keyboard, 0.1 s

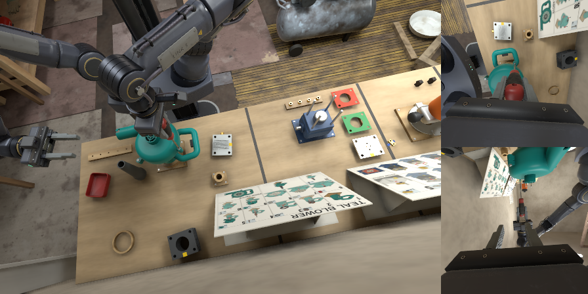R -489 552 222, 100 7 0, -1 1 100, 45. L -215 546 261, 0 100 0, -6 0 -100, 32. Base. Camera 888, -10 93 34, 99 10 0

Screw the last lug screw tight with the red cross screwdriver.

L> s1 e12 j1 x9
